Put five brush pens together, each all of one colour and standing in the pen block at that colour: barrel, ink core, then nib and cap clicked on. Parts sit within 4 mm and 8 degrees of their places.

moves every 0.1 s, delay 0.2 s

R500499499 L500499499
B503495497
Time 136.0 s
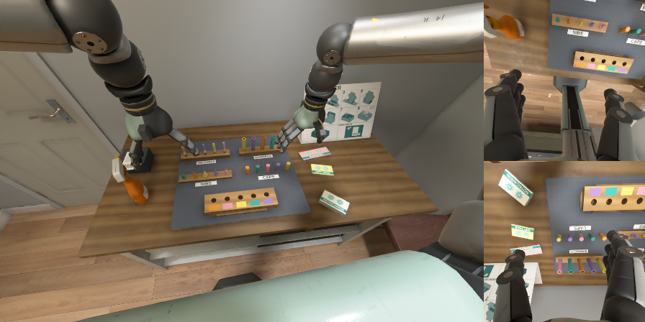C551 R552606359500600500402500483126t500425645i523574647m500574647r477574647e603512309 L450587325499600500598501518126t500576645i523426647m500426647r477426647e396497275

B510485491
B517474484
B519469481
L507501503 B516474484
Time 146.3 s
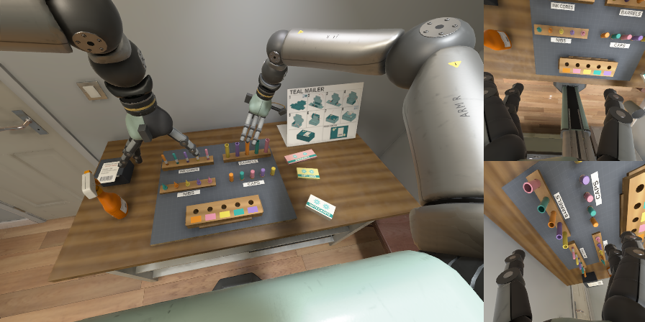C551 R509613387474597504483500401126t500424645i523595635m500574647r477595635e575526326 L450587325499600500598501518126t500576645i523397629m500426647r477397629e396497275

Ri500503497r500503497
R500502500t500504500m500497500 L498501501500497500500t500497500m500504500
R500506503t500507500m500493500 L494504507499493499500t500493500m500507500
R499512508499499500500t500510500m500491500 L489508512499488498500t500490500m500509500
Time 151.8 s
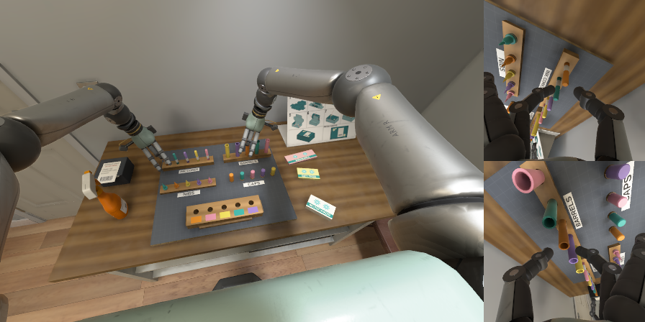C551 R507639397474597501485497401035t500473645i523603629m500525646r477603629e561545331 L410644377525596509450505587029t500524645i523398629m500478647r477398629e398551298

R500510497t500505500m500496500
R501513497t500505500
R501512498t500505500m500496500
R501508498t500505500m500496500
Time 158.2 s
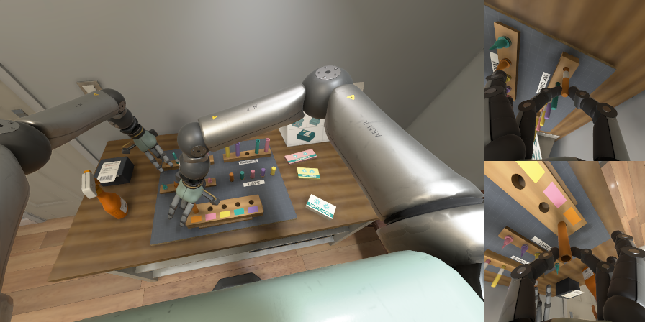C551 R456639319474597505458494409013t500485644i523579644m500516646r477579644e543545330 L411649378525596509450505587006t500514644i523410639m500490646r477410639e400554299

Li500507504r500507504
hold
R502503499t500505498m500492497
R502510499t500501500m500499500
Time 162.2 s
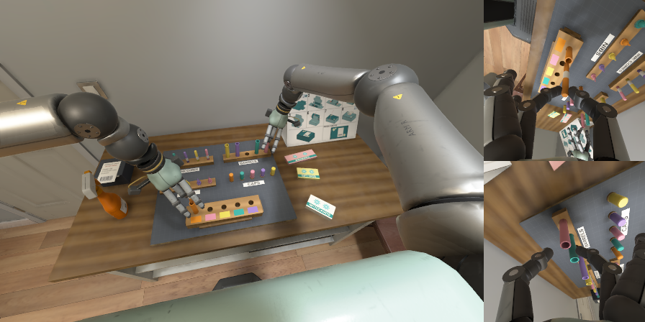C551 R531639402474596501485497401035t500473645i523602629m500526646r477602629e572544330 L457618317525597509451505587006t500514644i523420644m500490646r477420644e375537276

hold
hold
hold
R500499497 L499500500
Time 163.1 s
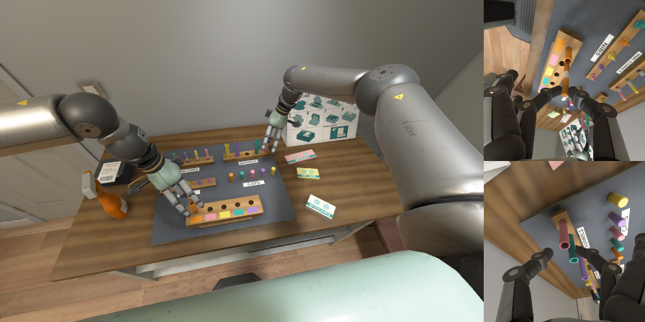C551 R531639402474597501484497401035t500473645i523602629m500526646r477602629e572544330 L456618317525597509451505587006t500514644i523422644m500490646r477422644e374538276

R501510498t500505500m500495500 L496503498502500499500
R500513497 L497506498
R500511498t500505500m500496500 L500508498
R500509498t500505500m500495500 L500514499
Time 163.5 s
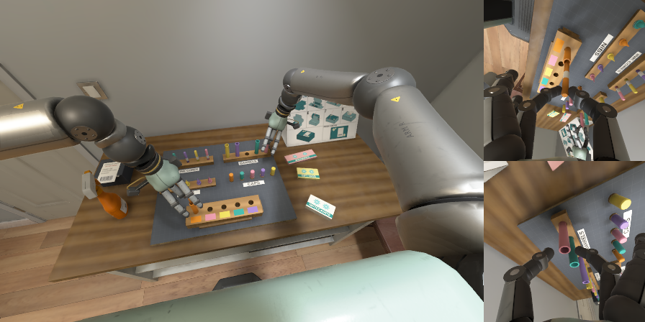C551 R531643402474597501484497401029t500476645i523602629m500522646r477602629e572546330 L455620317526596510451504587006t500514644i523422644m500490646r477422644e373539275

R501504499t500505500 L500521499
Rt500505500m500496500 L500529499e501513504
R500499498t500505500m500495500 L500531498
Rt500505500 L500520498
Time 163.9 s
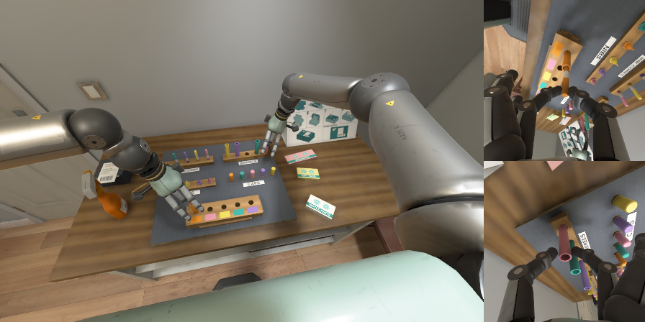C551 R531645402474597501484497401020t500480645i523602629m500518646r477602629e571548330 L455627317526596510451504587006t500514644i523422644m500490646r477422644e373542275

Rt500501500m500499500
R501499498t500504498i500499501m500493497r500499501
Rt500508496i500497503m500487494r500497503
Rt500510496i500494505m500484493r500494505
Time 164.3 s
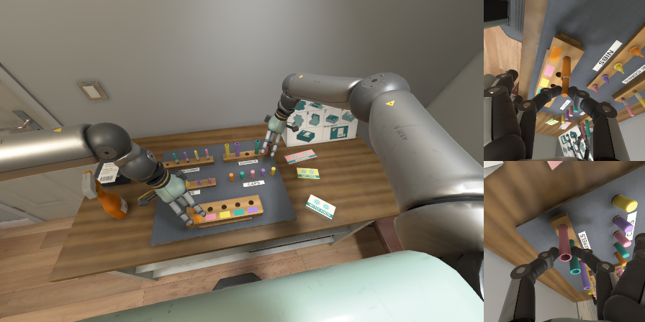C551 R531646402474597501484497401016t500483645i523602629m500517647r477602629e571548330 L455634317526596510451504587006t500514644i523422644m500490646r477422644e374546276

Ri500494505m500485494r500494505
Ri500494505r500494505 L500504499t500495498m500507498
Rt500510496i500494505r500494505 L500512499t500501500m500501500
R500495498i500493505r500493505 L501516498m500499500
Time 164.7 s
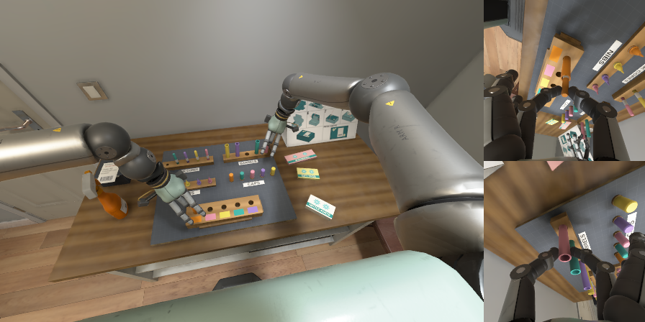C551 R531646402474597501484497401013t500484644i523596634m500515646r477596634e571548330 L455635317526596510451504587007t500514644i523422644m500490646r477422644e373547276

R500487498i500493504r500493504 L501514499t500501500
R500475498i500493504r500493504 L500508499t500501500m500499499
R499464495i500493504r500493504 L500503498t500501500i500498499r500498499
R495462488i500493504r500493504 Lt500505500i500497499m500494500r500497499
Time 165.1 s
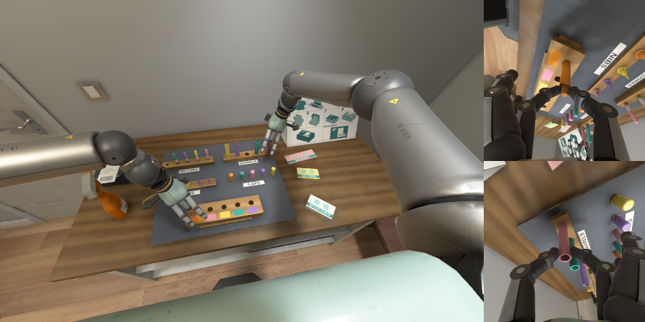C551 R531642402474597501484497401013t500484644i523588640m500515646r477588640e572547330 L456640317526596510451504587010t500516645i523422644m500488647r477422644e374550277

R490469479i500493504r500493504 Lt500510500i500487493m500488500r500487493
R484482468 L500497499t500510500i500484491m500487500r500484491
R478492459 L500489500t500505500i500484490m500493500r500484490
R474498453e516494494 L501484506t500501500i500488491m500498500r500488491
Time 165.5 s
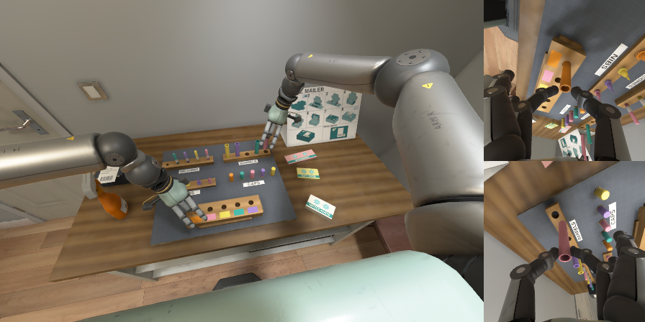C551 R528629396474597501484497401013t500484644i523581644m500515646r477581644e578537328 L455641317526596510451504587023t500522645i523414641m500481646r477414641e374550277

R471499451 L501483516500498500500i500492494m500501501r500492494
R469500452 L502488529500497500500i500495496r500495496
R468500454 L502495540500496500500e518496519
R467500456 L503501547500495500500m500501500e523497523
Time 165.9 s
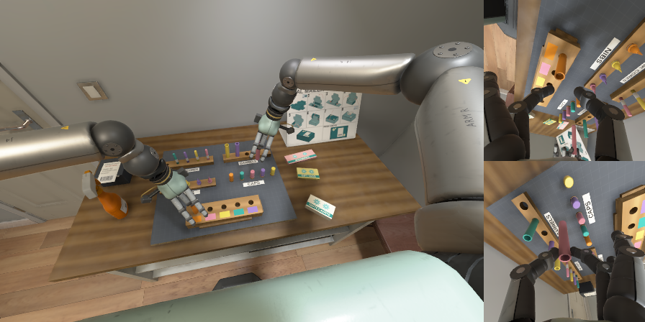C551 R517628376474597502484498401013t500484644i523579645m500515646r477579645e587534325 L455635322526596511449504586030t500525645i523399630m500476646r477399630e375547278

R466500456 L502502550500494500500i500499499r500499499
R465500455 L502503550500494500500
R465500455 L503503549500494500500
R464499456 L503503549500494501500
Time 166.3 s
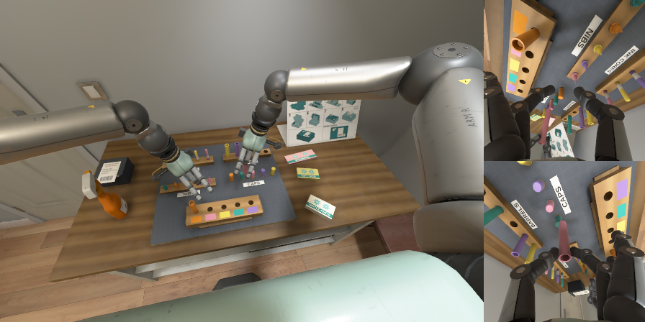C551 R502628357474597501484497401013t500484644i523579645m500515646r477579645e586534325 L456635343525596511443505582029t500524645i523399631m500477647r477399631e383546286

R464499458e472500507 L502502548501494501500
R463500459e468500507 L502503549501495500500
R462500459499499501500e465501506 L502503549501495500500
R464502462 L502504546501494500500
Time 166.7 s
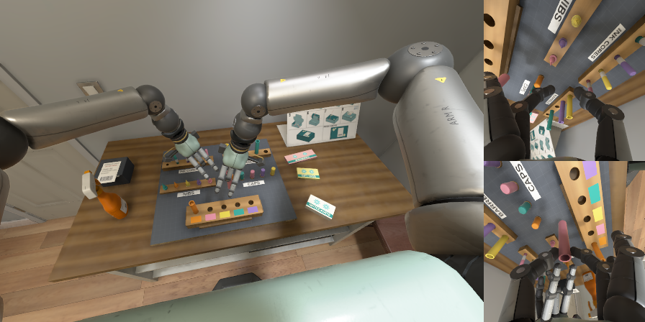C551 R487629339474597501484497401013t500484644i523579645m500515646r477579645e577535328 L457637364523596513436505577029t500524645i523399631m500477647r477399631e395547297

R468506466 L502508540500495500500
R476510474 L502511529500496501500
R487513485 L501511516
R495511493 L500509506
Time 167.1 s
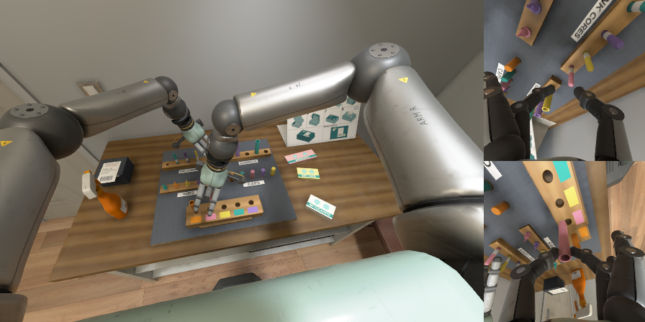C551 R471631322474597501485497401013t500484644i523579645m500515646r477579645e559537330 L459641385522597513430506572029t500524645i523399631m500477647r477399631e418551306

R499505497
L500500498501500500500
hold
hold
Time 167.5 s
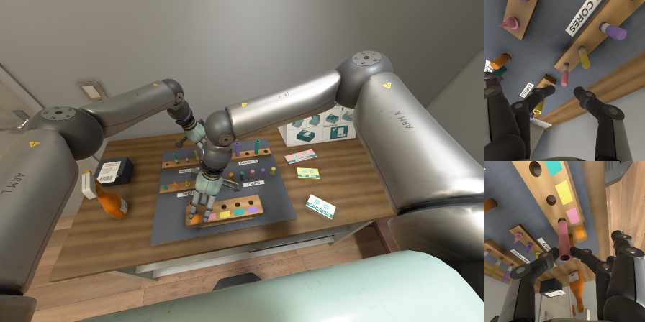C551 R469635321474596500485496401013t500484644i523579645m500515646r477579645e557539330 L459644387522597514430505571029t500524645i523399631m500477647r477399631e421553307

hold
hold
R501499500
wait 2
R500500499
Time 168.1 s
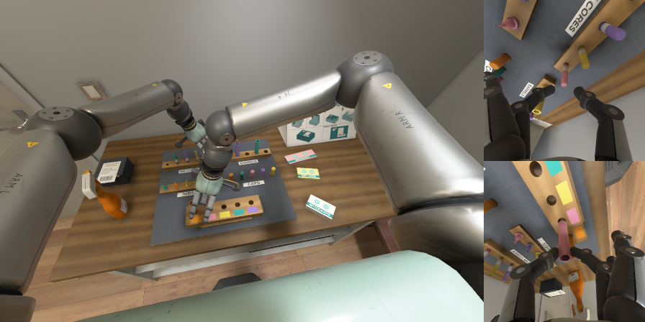C551 R469634321474596500485496401013t500484644i523579645m500515646r477579645e557539330 L459644387522597515430505571029t500524645i523399631m500477647r477399631e420553307

hold
Lt500499500m500502500
R500501499 L500503498t500495500m500505500
R500504498501500499500 L500507497m500505500
R500508498 L501510497t500495500m500505500
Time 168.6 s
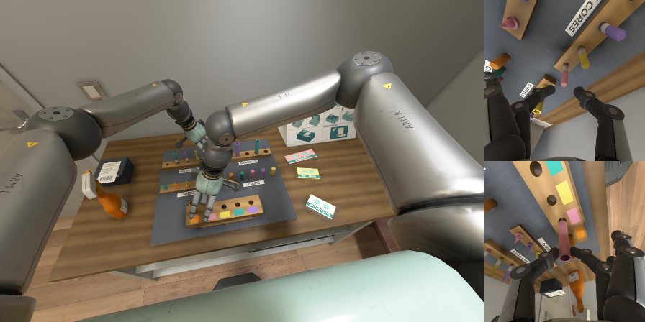C551 R469635321474596500485496401013t500484644i523579645m500515646r477579645e557539331 L459644387522596515430505571028t500524645i523399631m500478647r477399631e420553307

R500509499501502500500 L500509498t500495500m500505500
R501506499500508501500 L500507498t500496500m500505500
R501503498500514500500 L500503498t500496500m500505500
R501502498500518500500 Lt500496500m500506500
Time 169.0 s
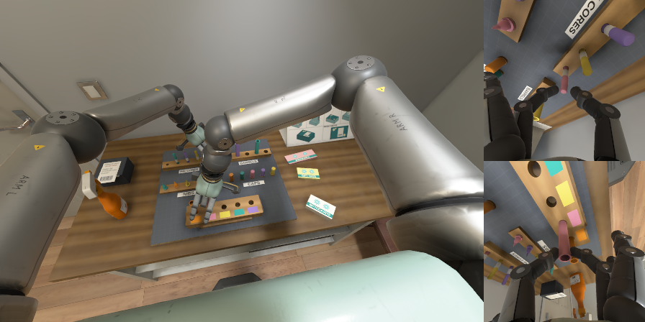C551 R469638321474597502480497402013t500484644i523579645m500515646r477579645e556542331 L459649386522596514430505571015t500518645i523399631m500485647r477399631e421555307

R500502498500518500500 Lt500496500m500506500
R500501498500511500500 L500499498t500498500m500501499
Lt500497499i500499499m500506497r500499499
Lt500493497i500502502m500512494r500502502
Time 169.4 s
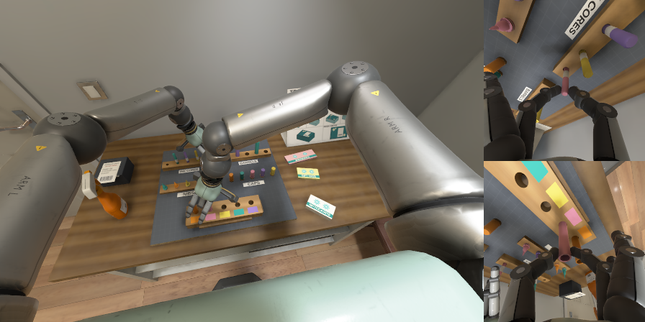C551 R469639321475597508459497409013t500484644i523579645m500515646r477579645e555543331 L458649386522596515430505571009t500515645i523399631m500489648r477399631e421556307

Lt500490495i500506505m500517492r500506505
Li500508506m500516493r500508506
Lt500490496i500508506r500508506
L500498497i500506505r500507505
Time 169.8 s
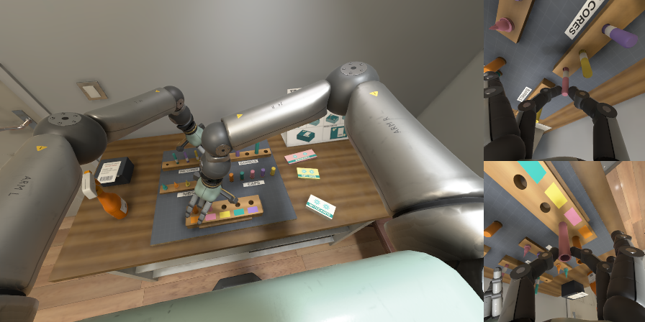C551 R469639321475597508458497409013t500484644i523579645m500515646r477579645e554543331 L459649386522597515430505571006t500514644i523403634m500490646r477403634e421556307

Li500507504r500507504
Li500504503r500506503
L501499498i500501501r500505503
Lr500506503
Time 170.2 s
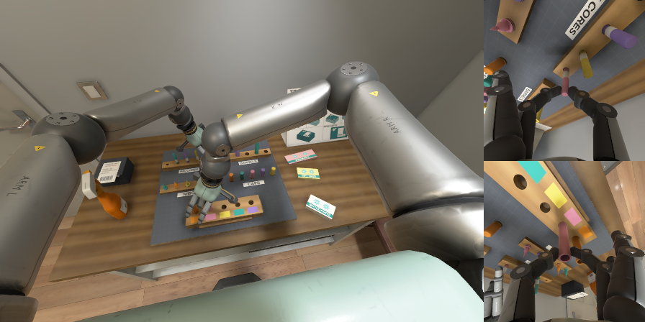C551 R469639321475597508458497409013t500484644i523579645m500515646r477579645e554543331 L459649386522596515430505571006t500514644i523413641m500490646r477412640e421556307

hold
R500503499t500505498m500493498
R500510499t500501500m500499500e497504500 Lr500504502
R501514499t500499500m500501500
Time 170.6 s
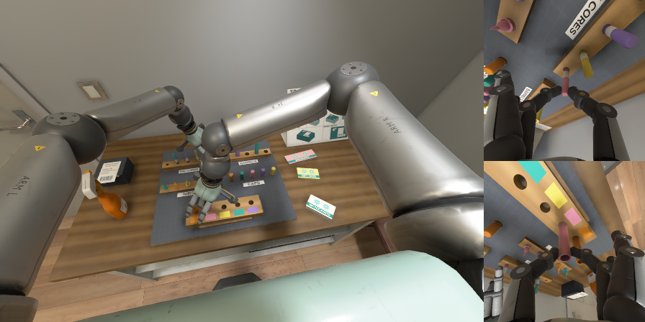C551 R469640321475597508458497409014t500484644i523579645m500515646r477579645e554544331 L459649386522596515430505571006t500514644i523413641m500490646r477419644e421556307

R501511499t500499500
R501507499t500499500 L500495498
R501503499t500499500m500501500 L500488498
Rt500494500i500502499m500505500r500502499 L500478497
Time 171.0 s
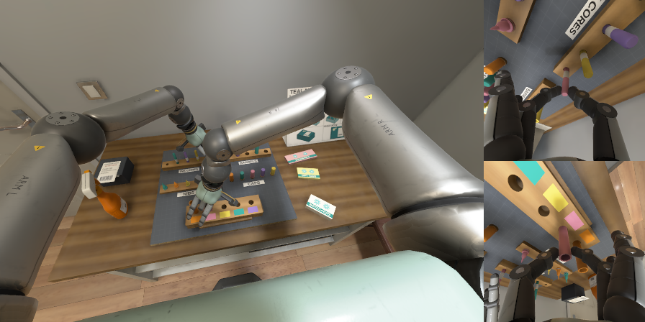C551 R469645321475597508458497409017t500482645i523579645m500517646r477579645e553546331 L459648386522596515430505571006t500514644i523413641m500490646r477422645e420555307

Rt500490500i500512493m500510500r500512493 L501468496500502500500
R500495499i500514492m500508500r500514492 L498461493500503500500e493476498
R500488499i500513492m500504500r500513492 L495462487500503500500e485475495
R502480502i500512491r500512491 L491470478500503500500
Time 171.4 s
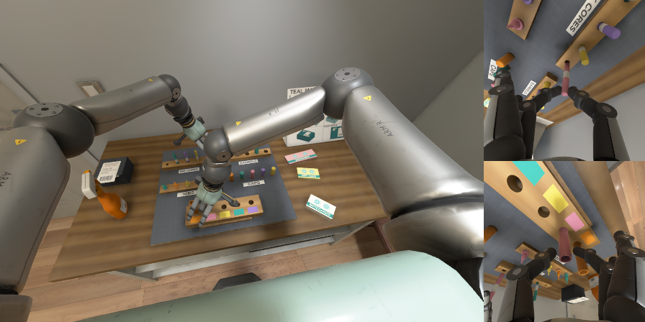C551 R470645321475597508458497409029t500476645i523585642m500523646r477585642e553546331 L459638386522596514431505572006t500514644i523413641m500490646r477422645e418550307

R506476507500498500500t500499500i500510492r500510492 L487480468499504500500
R513479517500497500500 L486488459499504500500
R523487530500496500500 L486491454500504500500
R528494539500495500500i500502498r500502498 L491491453500505499500
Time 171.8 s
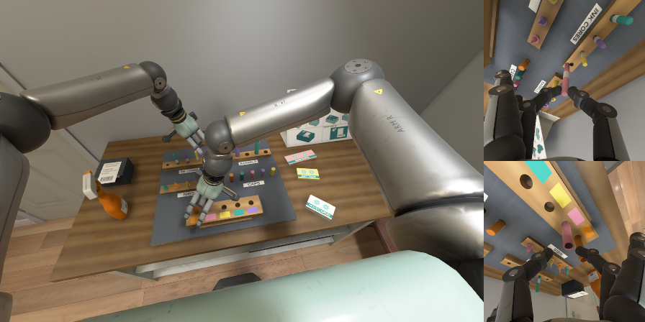C551 R472637325475597508461497408035t500472645i523601631m500526646r477601631e558541331 L453627373522597513435505576006t500514644i523413641m500490646r477422645e402542300

R529498544500495500500 L496491454499505499500
R527499547500495500500 L501491455499504500500e477494481
R524499547500495500500 L505491456499504500500
R519499547500495500500e505498499 L510491457499504500500
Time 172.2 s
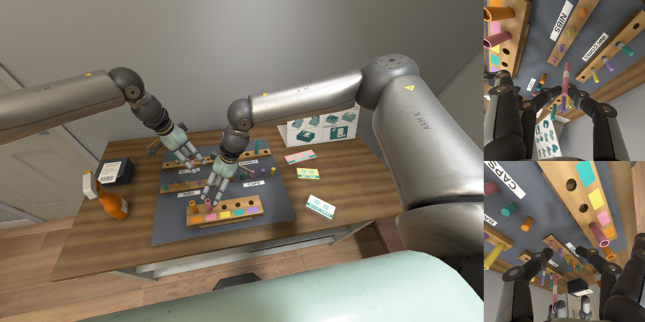C551 R482635341475597506467497406035t500472645i523602629m500526646r477602629e569540330 L450624356524596512440505580006t500514644i523413641m500490646r477422645e389541291

R514499547501495500500e497496500 L515491458499504500500
R508499547501495500500 L520492460499504500500
R503499548500496500500 L525492460500504500500
R497499546500496500500 L528492462500505500500
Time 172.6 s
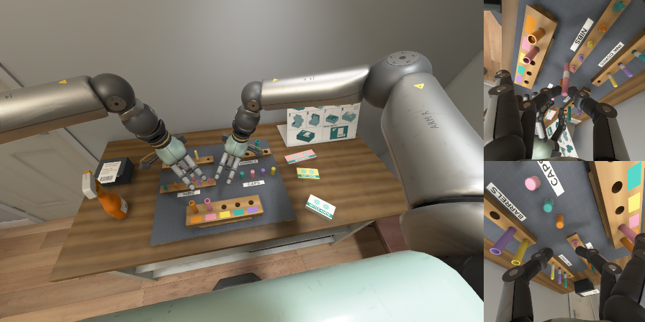C551 R490635362474597504474497403035t500472645i523602629m500526646r477602629e573538330 L455620338524596511444505583006t500514644i523413641m500490646r477422645e381538284

R493500543501496500500 L528493467499504500500
R489502541501496500500 L522497475499503500500
R486505539500496500500 L515501483e506498506
R487508529501497500500 L508503490
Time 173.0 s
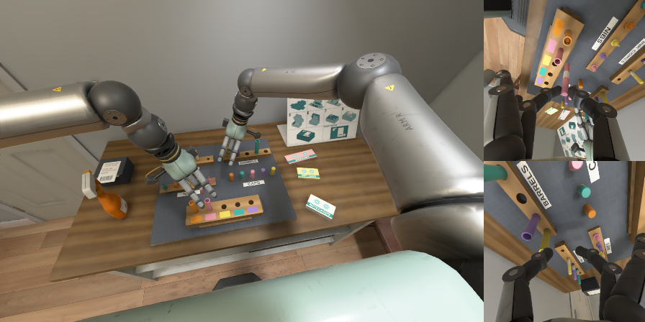C551 R487635384474597501481496402035t500472645i523602629m500526646r477602629e556541331 L467617322525597509450505586006t500514644i523413641m500490646r477422645e383537286

R492510516
R498510505
hold
hold
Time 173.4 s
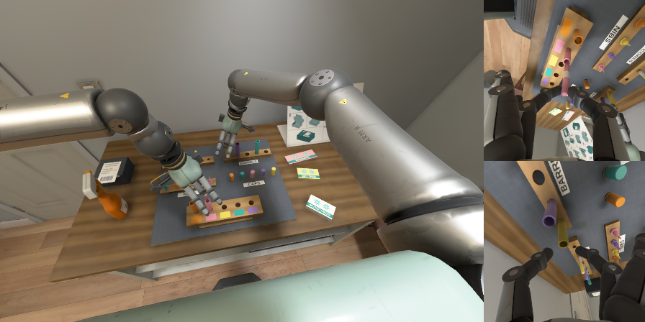C551 R483639392474597500484496401035t500472645i523602629m500526646r477602629e543547330 L469618319525596509450505587006t500514644i523413641m500490646r477422645e385537286

hold
hold
L500500499
hold
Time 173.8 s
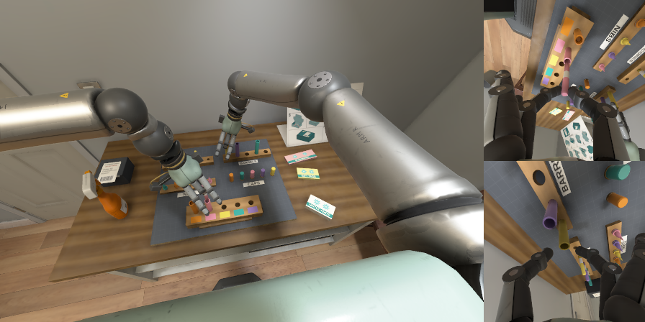C551 R483640393474597501484497401035t500472645i523602629m500526646r477602629e543547330 L469618320525596509450505587006t500514644i523413641m500490646r477422645e384537287

L501500500
L501500500
hold
hold
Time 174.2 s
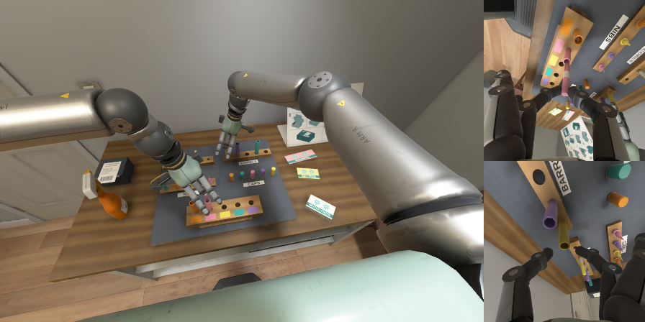C551 R483640393474597501484497401035t500472645i523602629m500526646r477602629e543547330 L469618320525596508450505587006t500514644i523413641m500490646r477422645e384537287

R502505497t500502500m500499500 L501501498
R503510497t500505500m500496500 L501503497
R503512497 L501506497
R502511498t500505500m500496500 L501509498
R501508498t500505500m500496500 L500514498
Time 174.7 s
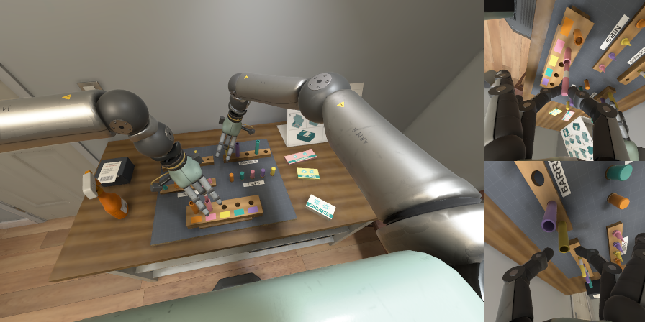C551 R483642392474597501484497401033t500474645i523602629m500525646r477602629e543548330 L469619319525596509450505587006t500514644i523413641m500490646r477422645e384538287

R501503498t500505500m500496500 L500520499
Rt500505500m500496500 L500528499
Rt500505500m500496500 L501531499
Rt500505500m500496500 L501520499
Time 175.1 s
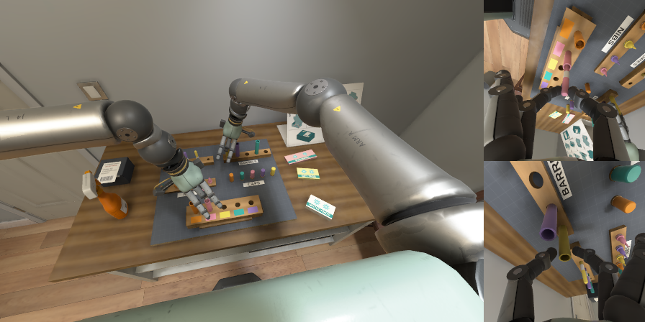C551 R483646392474597501484497401021t500480645i523602629m500519646r477602629e543551330 L469627319525596508450505587006t500514644i523413641m500490646r477422645e384544288

Rt500499500m500499500 L501507499
Rt500502499i500499501m500495498r500499501
Rt500505498i500496504m500490497r500496504
Rt500508497i500494505m500489496r500494505
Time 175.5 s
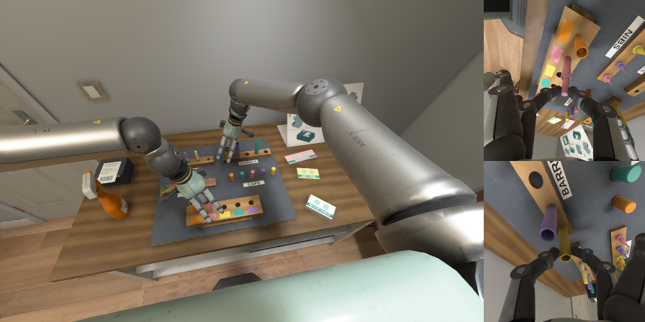C551 R483646392474597501484497401017t500483645i523602629m500517647r477602629e543550330 L469635319525596508450505587006t500514644i523413641m500490646r477422645e385548288

Rt500509497i500494505m500489496r500494505
Ri500494505r500494505 L501498499
Ri500494505m500489496r500494505
Ri500493505m500488496r500493505 L501498499
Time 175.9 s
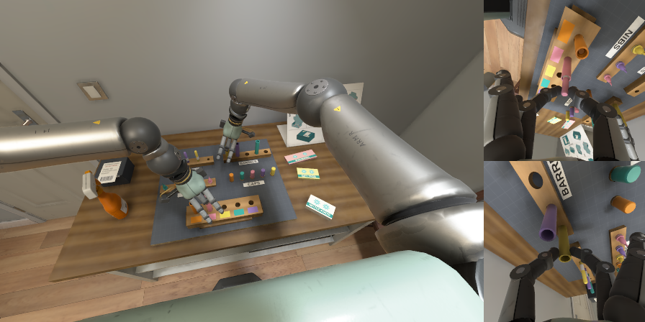C551 R483646392474597501484497401014t500484645i523597634m500515646r477597634e543550330 L469634319525596508450505587006t500514644i523413641m500490646r477422645e384547288

hold
Rt500509497
Ri500496503m500487495r500496503
Ri500495503m500486495r500495503 L501504499t500495498i500499500m500508497
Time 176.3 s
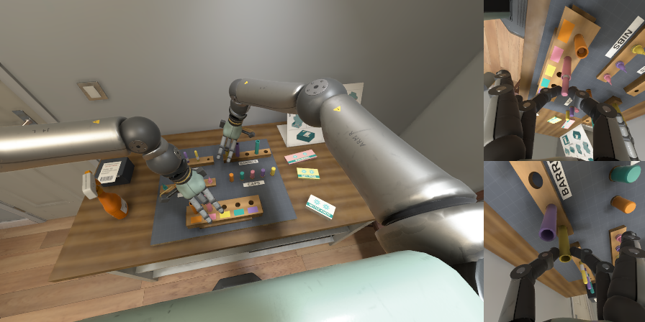C551 R483646392474597501484497401014t500484645i523590639m500515646r477590639e543550330 L469634319525596508450505587006t500514644i523413641m500490646r477422645e384547288

Ri500497502r500497502 L501512499t500499500m500501500
Rt500509496i500500499r500500499 L501516499t500501500m500499500
Ri500499500r500499500 L500514499t500501500
L501508499i500501501m500500499e502502502
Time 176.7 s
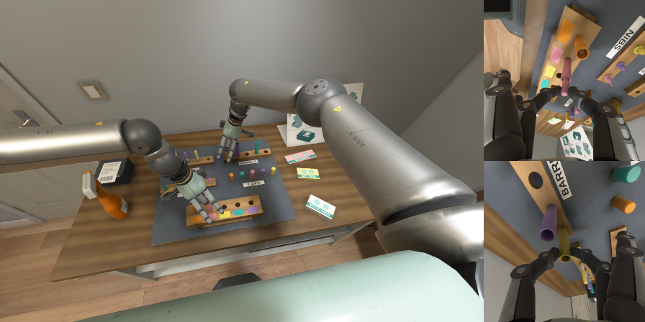C551 R483645392474597501484497401013t500484645i523585642m500515646r477585642e543551330 L469636319525596508450505587008t500514644i523413641m500489647r477422645e385549288

Ri500495502m500486494r500495502 Lt500501500i500502501m500499500
R501495498 Lt500505500i500499500m500495500r500498499
R501488498t500509497i500495502r500495502 Lt500511500i500492494m500489500r500487493
R501479498i500496502r500496502 L500496499i500489492m500488500r500484490
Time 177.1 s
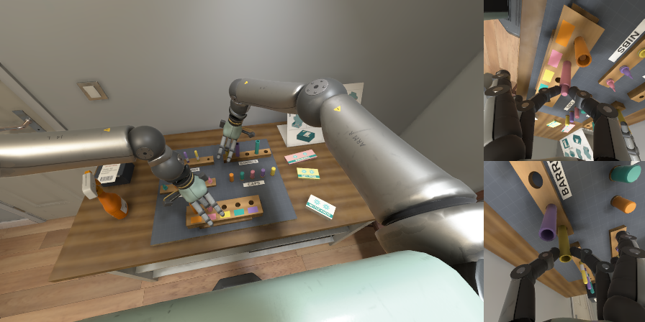C551 R483645392474597501484497401013t500484644i523582643m500515646r477582643e543550330 L470641319525596508450505587011t500516645i523414642m500487646r477422645e385550289

R501469497 L500489499t500505500i500490492m500493500r500483489
R501467490 L499484505i500491493m500498500r500487491
R501469482 L496483515i500494495m500501500r500491493
R501479472 L491488527i500496497
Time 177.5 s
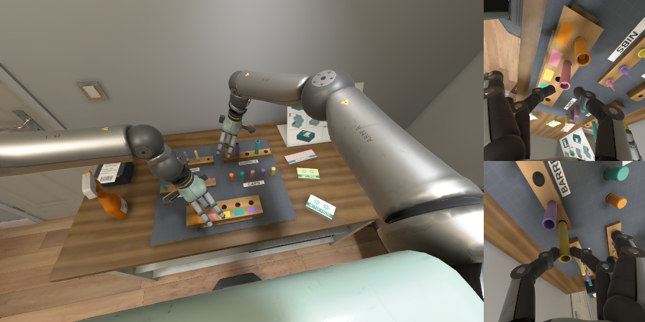C551 R483635392474597501484497401013t500484645i523578645m500515646r477578645e547542330 L469638319525596509450505587030t500525645i523403634m500476647r477405635e385548288

R501488461e527487500 L488495538i500499499r500498498
R500495453e528490499 L485500544i500498498r500497497
R500498450t500510496m500486494 L484502546
R500500448m500485494 L484503546r500496496
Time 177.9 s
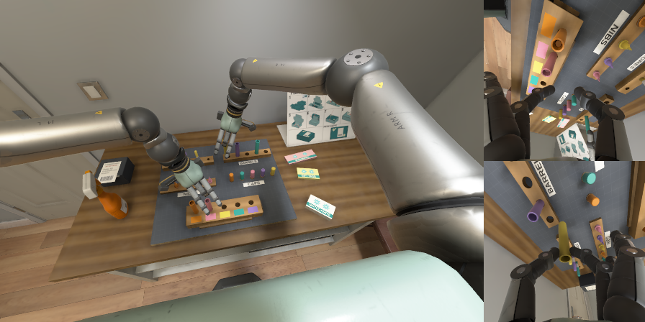C551 R483628378474597502484497401013t500484645i523578645m500515646r477578645e560536330 L465634333525596508450506587030t500525645i523399631m500477646r477400632e386546290

R500499447 L485503546
R500500447499499500500 L484503546501500500500e521497515
R500500448 L484503546e523498516
R498501444e507501499 L485501551e530501518
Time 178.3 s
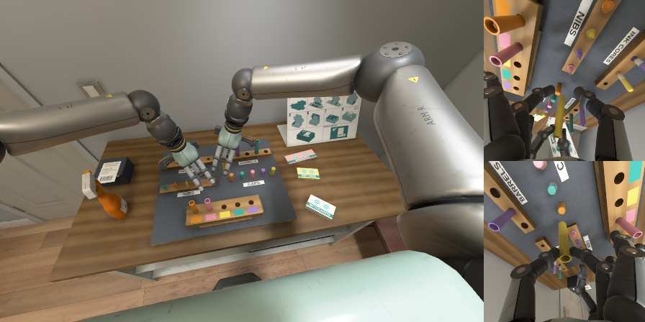C551 R483628359474597502484497401013t500484645i523577645m500515646r477577645e568535329 L458635351525596508450506587029t500525645i523399631m500477646r477400632e391547293

R499502445e502500499 L485503548r500499499
R500503452 L485504544
R501509457 L486509537r500497497
R501512468 L490511527
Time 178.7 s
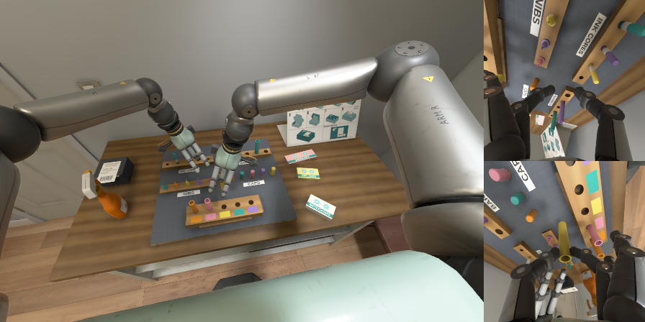C551 R483629334474597501484497401013t500484645i523577645m500515646r477576646e572535329 L451638374526596507451506587029t500525645i523399631m500477646r477399631e407547303

R500513482 L494511515502499501500r500498498
R500510492 L497508505
L499503500501500500500
hold
